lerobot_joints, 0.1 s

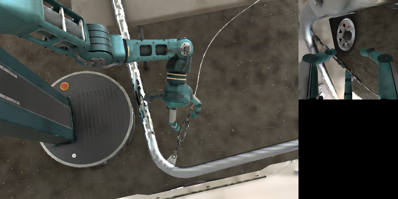R joints 0 17 54 -64 -99 -42, 432 -180 754, 9 -55 -83, 55 72 -42, 72, tips 0 -44 153, 38 22 153, -38 22 152. Torso joints 716. Camera 293 -299 1618, 5 23 -97, 98 -21 0
{"j1.pos": 0.4, "j2.pos": 17.2, "j3.pos": 53.8, "j4.pos": -63.6, "j5.pos": -98.5, "j6.pos": -42.3, "grip.pos": 49, "thumb_x.pos": 0.0, "thumb_y.pos": -44.1, "thumb_z.pos": 152.7, "index_x.pos": 38.4, "index_y.pos": 22.2, "index_z.pos": 152.6, "middle_x.pos": -38.4, "middle_y.pos": 22.2, "middle_z.pos": 152.1, "t1.pos": 715.6}

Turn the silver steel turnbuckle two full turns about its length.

{"j1.pos": 0.7, "j2.pos": 14.7, "j3.pos": 55.4, "j4.pos": -64.0, "j5.pos": -93.7, "j6.pos": -42.3, "grip.pos": 49, "thumb_x.pos": 0.0, "thumb_y.pos": -44.3, "thumb_z.pos": 152.7, "index_x.pos": 38.7, "index_y.pos": 21.9, "index_z.pos": 152.6, "middle_x.pos": -37.9, "middle_y.pos": 21.4, "middle_z.pos": 152.1, "t1.pos": 715.6}
